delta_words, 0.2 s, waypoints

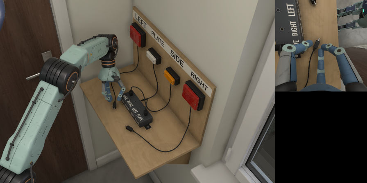R -119 1061 941, 4 89 -45, -99 8 6, 18, tips 0 -34 147, 7 4 147, -7 4 147. Base. Camera 1109, 0 73 68, 100 0 0

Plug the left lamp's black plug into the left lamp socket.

R down 2 near 1 tipnear 1 close 1t500499500i499500500m500500500
